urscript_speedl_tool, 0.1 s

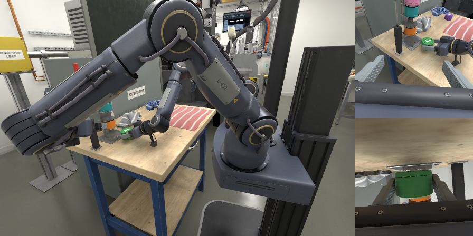R -270 385 765, -81 41 41, -45 0 -89, 66. L -305 214 474, -16 39 91, 99 0 17, 110. Base. Camera 1247, -1 37 93, 100 3 0

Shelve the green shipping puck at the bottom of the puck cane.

speedl(in_tool([-0.044, 0.013, 0.109, 0.00, 0.00, 0.00]), a=5) # right
rq_move(115) # right
speedl(in_tool([0.000, 0.000, 0.000, 0.00, 0.00, 0.00]), a=5) # left
rq_move(0) # left
set_base([0.000, 0.000, 0.00])
